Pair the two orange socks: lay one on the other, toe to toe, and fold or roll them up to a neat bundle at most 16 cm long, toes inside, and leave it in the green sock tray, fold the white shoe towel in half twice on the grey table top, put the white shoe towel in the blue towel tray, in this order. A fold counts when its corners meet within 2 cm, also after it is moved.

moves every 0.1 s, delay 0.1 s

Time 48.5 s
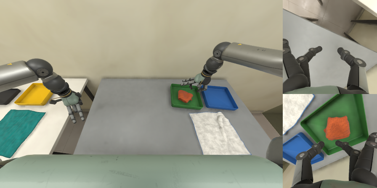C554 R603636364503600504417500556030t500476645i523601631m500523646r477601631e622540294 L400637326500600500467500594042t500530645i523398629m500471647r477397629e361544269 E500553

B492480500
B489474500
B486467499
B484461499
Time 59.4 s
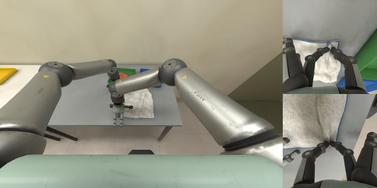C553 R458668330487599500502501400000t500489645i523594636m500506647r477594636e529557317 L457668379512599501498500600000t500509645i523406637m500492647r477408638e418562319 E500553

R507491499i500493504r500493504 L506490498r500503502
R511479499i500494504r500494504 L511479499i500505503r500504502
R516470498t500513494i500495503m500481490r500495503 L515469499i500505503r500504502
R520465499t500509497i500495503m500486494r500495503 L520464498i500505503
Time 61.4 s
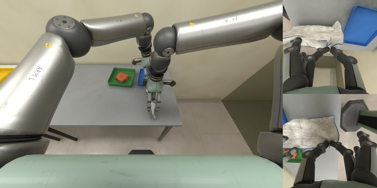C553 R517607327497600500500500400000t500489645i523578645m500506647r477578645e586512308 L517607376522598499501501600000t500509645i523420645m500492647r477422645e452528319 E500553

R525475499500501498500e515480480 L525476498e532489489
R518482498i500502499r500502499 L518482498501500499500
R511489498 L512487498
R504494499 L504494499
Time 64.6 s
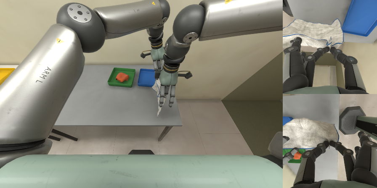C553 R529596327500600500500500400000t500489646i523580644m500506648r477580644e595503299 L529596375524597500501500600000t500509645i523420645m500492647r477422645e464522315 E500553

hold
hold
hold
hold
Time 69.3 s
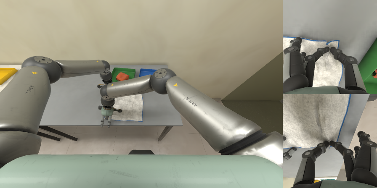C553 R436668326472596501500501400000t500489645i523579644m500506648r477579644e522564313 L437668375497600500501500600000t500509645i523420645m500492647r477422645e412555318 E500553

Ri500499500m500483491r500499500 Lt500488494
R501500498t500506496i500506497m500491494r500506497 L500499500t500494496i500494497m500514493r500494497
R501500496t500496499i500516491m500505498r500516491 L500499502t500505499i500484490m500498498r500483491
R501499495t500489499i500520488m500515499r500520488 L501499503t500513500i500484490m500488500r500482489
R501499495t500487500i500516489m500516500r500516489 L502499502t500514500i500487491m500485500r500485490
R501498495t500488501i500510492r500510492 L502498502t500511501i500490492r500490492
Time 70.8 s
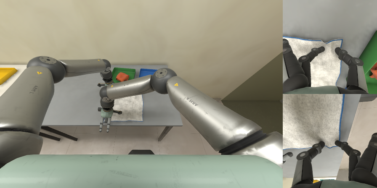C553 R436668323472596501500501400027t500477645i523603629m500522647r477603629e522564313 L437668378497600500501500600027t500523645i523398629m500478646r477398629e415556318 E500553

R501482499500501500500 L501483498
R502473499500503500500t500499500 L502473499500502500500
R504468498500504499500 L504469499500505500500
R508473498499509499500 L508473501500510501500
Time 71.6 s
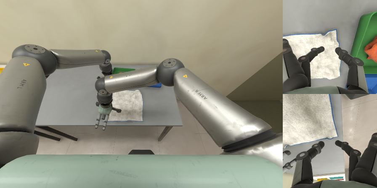C553 R441652322476597504477498403029t500476645i523603629m500522647r477603629e528556316 L441652379496600501524500597029t500524645i523397629m500477646r477398629e415544319 E500553

R513492497498518498500 L513492502501518501500e510499503
R513492497498518497500 L514492501500518501500e509500503
R513492498497518497500 L513492501500518501500
R513492498497518497500 L513492503501518500500
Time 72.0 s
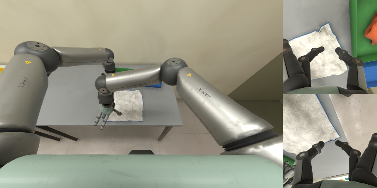C553 R446649322481598506451496413029t500476645i523603629m500522647r477603629e530556317 L447649380496600503550499587029t500524645i523397629m500477646r477398629e418543319 E500553

R513493497497518497500 L513493503501518500500
R512494497498518498500 L513494502500518501500e511501503
R513495498498518497500 L513494501500518501500e510505503
R513497498497518497500e501495501 L513497501501518500500e510502503
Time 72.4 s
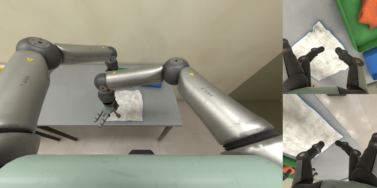C553 R452647321486599507429495430029t500476645i523603629m500522647r477603629e532557318 L452647382496600505572499570029t500524645i523397629m500477646r477398629e421542320 E500553

R513499498497518497500e499490501 L513498502501518500500e510498502
R513499498498518497500e501489500 L513498502501518501500
R513499497498518498500e501489501 L513499502501518501500e514502503
R513499497497518498500e502493501 L513499502501518500500e510507502
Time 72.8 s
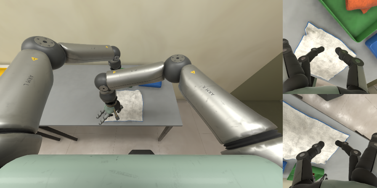C554 R456647321491599506414495449029t500476645i523603629m500522647r477603629e532554318 L457647383497600506586499550029t500524645i523397629m500477646r477398629e424541321 E500553

R513500498497518497500e501495501 L513500501500518500500e509509502
R512498499497518497500e500487500 L513497503501518500500e508503502
R513499497497517497500e500485500 L513500501501517501500
R513499497498517498500e503491501 L512499502501517501500
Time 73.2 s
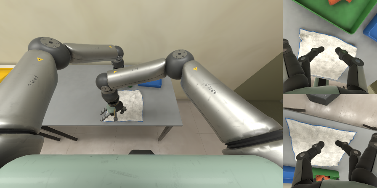C554 R462647320497600503402497478029t500476645i523603629m500522647r477603629e533548318 L463647384499600508598499522029t500524645i523397629m500477646r477398629e428542321 E500553

R512499498498516498500 L512498502500516500500e513504502
R509500498498512498500e503501502 L510499501500512500500e507506501
R506500499499508499500e500498499 L506500500500507500500e504508501
Re499495499 L503497500501504500500
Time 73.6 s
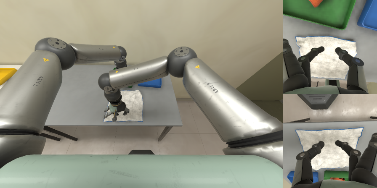C554 R466646319500600501400500499029t500476645i523603629m500522647r477603629e534546318 L467647386500600508600500501029t500524645i523397629m500477646r477398629e431542322 E500553

R502499499500501500500 L501499498
hold
R501499499
hold
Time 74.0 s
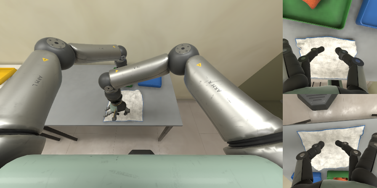C553 R467646319500600500400500501029t500476645i523603629m500522647r477603629e534545319 L467646386500600509600500499029t500524645i523397629m500477646r477398629e430542322 E500553

hold
R502499499 L501499499
L502499500
R502499499
hold
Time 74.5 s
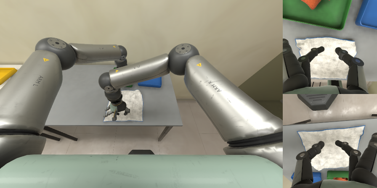C553 R467646319500600500400500501029t500476645i523603629m500522647r477603629e534545319 L468646386500600509600500499029t500524645i523397629m500477646r477398629e431542322 E500553

L501499498
hold
R502499499500499500500 L500499497500498500500
R503500500500496500500 L499499494500496500500
R505501502500492500500 L497500490500493500500
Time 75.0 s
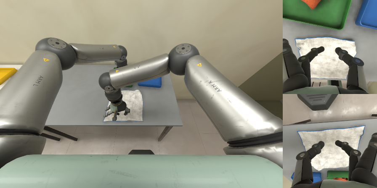C553 R467646319500600500400500500029t500476645i523603629m500522647r477603629e535545319 L468646386500600509600500500029t500524645i523397629m500477646r477398629e431542322 E500553

R507503503500488501500 L493502485499488500500
R509504504501485501500 L491503481499484500500
R511504504501483501500 L491504479500482500500
R511504504501482501500 L491504478500482500500
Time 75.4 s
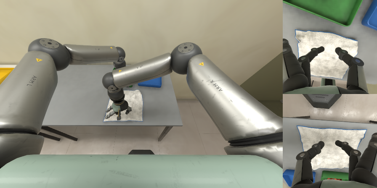C554 R470647321499600501402499480029t500476645i523603629m500522647r477603629e538544319 L464647379499600508598500520029t500524645i523397629m500477646r477398629e423543320 E500553

R511504505501482501500 L491504477499482499500
R510504505501482501500 L491503478499482499500
R511504505501482501500 L490503478499482500500
R511504505501482501500 L490504478499482500500
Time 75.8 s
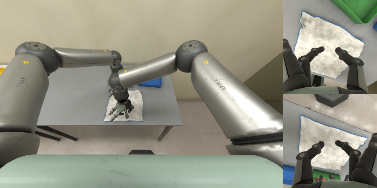C553 R474649324498600502409499458029t500476645i523603629m500522647r477603629e541543320 L460649371498600507590499543029t500524645i523397629m500477646r477398629e416544319 E500553

R511504505501482501500e507495501 L491504479499483500500
R511504505500482501500e508493501 L491504478499482500500
R511504505500482501500 L491503478500482500500
R511504505501482501500 L490503478500482500500
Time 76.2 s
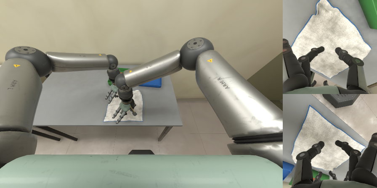C553 R479652327496600501427498432029t500476645i523603629m500522647r477603629e545541321 L455652361496600505573499568029t500524645i523397629m500477646r477398629e406547316 E500553

R511503505501482501500 L490503479499482500500
R510503504501483501500 L491504479499482499500
R511504504501483501500 L491504478500482499500
R511504505501482501500 L490504478499482500500
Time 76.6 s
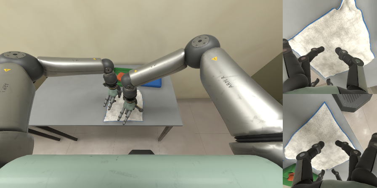C553 R483654329494600501448498415029t500476645i523603629m500522647r477603629e549540321 L451654352496600503552499586029t500524645i523397629m500477646r477398629e399550312 E500553

R511504505501482501500 L490504478499482500500
R510504505501482501500 L491504479499482500500
R511504505501482501500 L491503479500483500500
R511504506501483501500e504496500 L491503479500483500500
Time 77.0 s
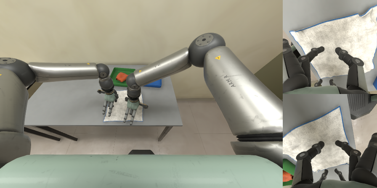C553 R487656332493600501473499404029t500476645i523603629m500522647r477603629e552538321 L446656343496600501527500596029t500524645i523397629m500477646r477398629e392552308 E500553

R510504505500484501500e503496500 L491504479499483500500
R508503504500485501500e503498500 L492503482499485500500
R507502502501489501500e502500500 L495502487500490500500
R505501501501494500500e501500500 L498500493500494500500
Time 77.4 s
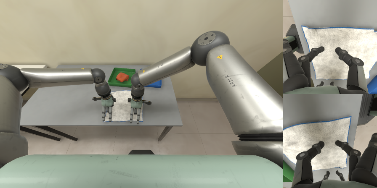C553 R491658334492600500496499400029t500476645i523603629m500522647r477603629e553537321 L442658335496600500504500600029t500524645i523397629m500477646r477398629e387554304 E500553

Re499500500 L500499496
hold
hold
hold
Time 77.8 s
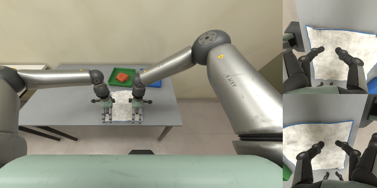C553 R492658334492600500500500400029t500476645i523603629m500522647r477603629e553537321 L442658334496600500500500600029t500524645i523397629m500477646r477398629e387554304 E500553

R500501499 L501501499
R500505499 L501505500
R501509499 L500510500
R501511498 L500512500
R501512498500500501500 L501512500500501499500
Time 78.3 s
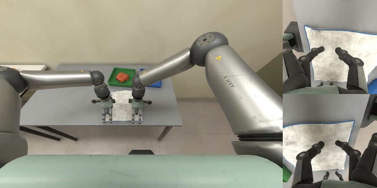C553 R492661334492600500499500400029t500476645i523603629m500522647r477603629e552540322 L442661334496600500500500600029t500524645i523397629m500477646r477398629e388557304 E500553

R501512499 L501510499
R502511499 L500509499
R501508499 L501507500
R500505499 L501505499
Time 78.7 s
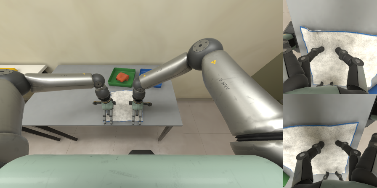C553 R492666334491600500499500400029t500476645i523603629m500522647r477603629e552543322 L442666335497600499501501600029t500524645i523397629m500477646r477398629e388559304 E500553

hold
R501501499 L501501499
L501501499
R501501499
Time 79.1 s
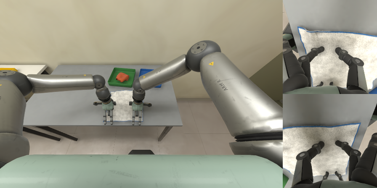C553 R492668334491600500500500400029t500476645i523603629m500522647r477603629e552544322 L442668335497600500501500600029t500524645i523397629m500477646r477398629e388560304 E500553

hold
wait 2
L501499499
L501500499
R501500499 L501501499
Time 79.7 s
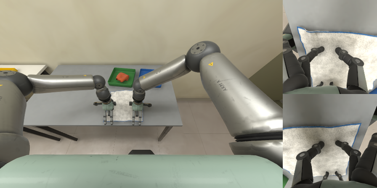C553 R492668334491600500500500400029t500476645i523603629m500522647r477603629e552545322 L442668335497600500501500600029t500524645i523397629m500477646r477398629e388560304 E500553

R501501499 L501501499
R501501499 L501501499
R501501499
L500501499
Lt500501500
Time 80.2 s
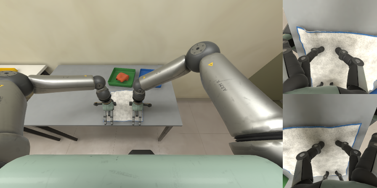C553 R492669335491600500499500400029t500476645i523603629m500523647r477603629e552545322 L442669335497600500501500600029t500524644i523397629m500477646r477398629e388560305 E500553

Rt500499500 Lt500501501
Rm500501499
Lm500500501
R501501498 L501501498t500502501
R502501495 L502501495
R504501491 L504501491
R507501486 L507500486m500499500
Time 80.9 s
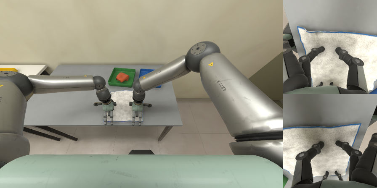C553 R492669333491600500499500400031t500475645i523603629m500523646r477603629e552545322 L442669333497600500501500600029t500525645i523397629m500478647r477398629e388560304 E500553

R510500481 L509500481m500498500
R511500477 L510500477
R511501477 L510500476m500499500
R510501479 L509500479
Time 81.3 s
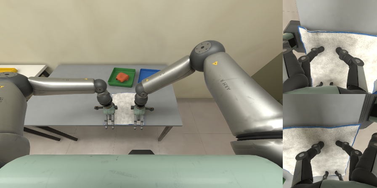C553 R496669325491600500499500400031t500475645i523603629m500523646r477603629e556544322 L446669325497600500501500600031t500526645i523397629m500477647r477398629e388562304 E500553

R508501483 L508501483t500499500
R506501488 L506501488
R504499492 L503499493
R502495496t500503499i500499501m500497499r500499501 L502495496
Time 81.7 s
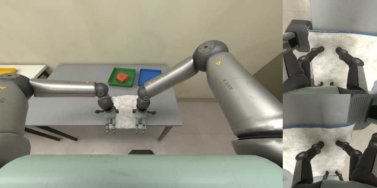C553 R498669320491600500500500400031t500475645i523603629m500523646r477603629e558544322 L448669320497600500501500600031t500525645i523397629m500477647r477398629e388563304 E500553

R501491499t500507498i500495504m500490497r500495504 L501490498t500499499
R500486499t500511497i500494505m500484495r500494505 L500485499
R501485498t500498501i500501499m500503502r500501499 L500486499
R501491499m500508503 L501492499
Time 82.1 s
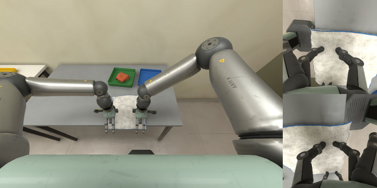C553 R498664319491600500499500400014t500481643i523599632m500513643r477599632e559541322 L448664320497600500501500600030t500524645i523397629m500477647r477398629e387560304 E500553

Rt500494502
hold
hold
R501497497502500500500t500497500m500503500 L501496497503500501500t500504501m500497500
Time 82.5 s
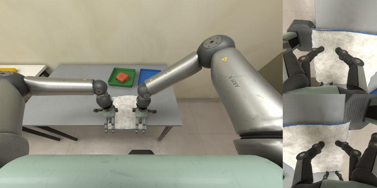C553 R498663319491600500499500400029t500476645i523602629m500522646r477602629e559541322 L448663320497600500501501600030t500524644i523397629m500477647r477398629e387560304 E500553

R501493494505500501500t500494500m500506500e505502500 L501493494506500501500t500507501m500493500
R501489490510500502500t500491500m500509500e508503500 L501489490509499501500t500510500m500490500
R502486487513500502500t500489500m500511500e505500500 L501486486512499501500t500512500m500489500
R502486486514499502500t500488500m500512500e494494499 L501486485514500501500t500513500m500489500e500492500
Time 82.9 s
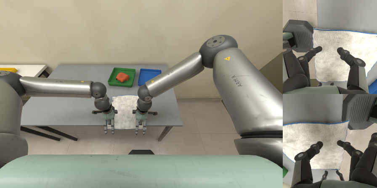C553 R498659316489599512499512401045t500468645i523602629m500531647r477602629e561540322 L448659317496599512500488599048t500533645i523397629m500468647r477398629e385558302 E500553

R502488485515499502500t500487500m500512500 L501488484515500501500t500513500m500488500e506489506
R502493485516499502500t500487500m500512500 L501493485516500501500t500513500m500488500e512496510
R502499485516500502500t500489500m500510500 L501498485516499502500e523502518
R502503486515500502500 L501503485515499502500e538504527
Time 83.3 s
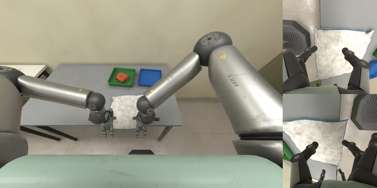C553 R498656312486594532500532405069t500456645i523602629m500543647r477602629e555538322 L448656312494594533500467595072t500545645i523397629m500456647r477398629e388556305 E500553

R501504487514499502500e468522497 L502504486513500501500e554502532
R501504489510499502500e477525497 L502503489510500501500e564499531
R501501493507500502500e484519498 L502500494507499501500e561494526
Re492510499 L501500497504499501500m500499500e537494513
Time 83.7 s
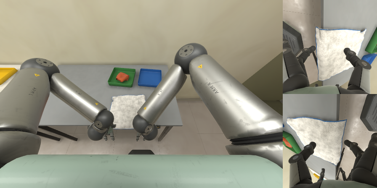C553 R498657307483586548499549413079t500451645i523602629m500548647r477602629e540548320 L449657307493587549501451587078t500549645i523397629m500453647r477398629e416556319 E500553

hold
hold
L500499498
hold
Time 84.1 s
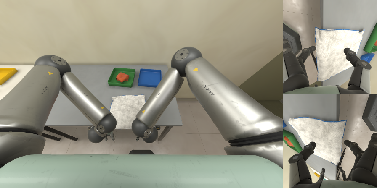C553 R499657307483585549499550413079t500451645i523602629m500548647r477602629e539549320 L448657307493586550501450586079t500549645i523397629m500452647r477398629e420556321 E500553

hold
R501499498
hold
hold
